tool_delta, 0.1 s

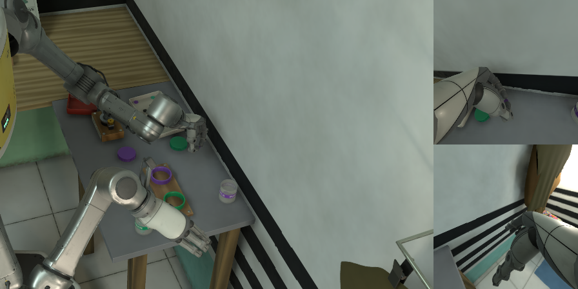R 60 1148 941, 30 87 40, 80 0 -60, 104, tips 9 -10 133, 25 112 135, 7 113 135, -11 113 131. L 97 1291 1393, 25 96 -13, -47 1 -88, 1, tips 18 -38 123, 19 -64 125, 7 -47 71, -11 -45 64. Camera 2162, 8 67 74, 99 -12 0

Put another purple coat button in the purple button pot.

R500500500 L545524512500510499499t500494498i501506498m500499500r500499499
